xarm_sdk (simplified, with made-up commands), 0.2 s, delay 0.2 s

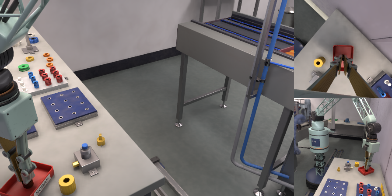R 618 701 52, 0 0 -100, 82 58 0, 7. Camera 37 687 601, 71 -45 -54, -54 -84 1
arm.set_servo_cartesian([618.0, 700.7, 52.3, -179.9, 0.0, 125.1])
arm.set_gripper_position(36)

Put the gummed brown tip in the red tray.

arm.set_servo_cartesian([618.0, 700.7, 48.3, -180.0, -0.1, 125.1])
arm.set_gripper_position(0)
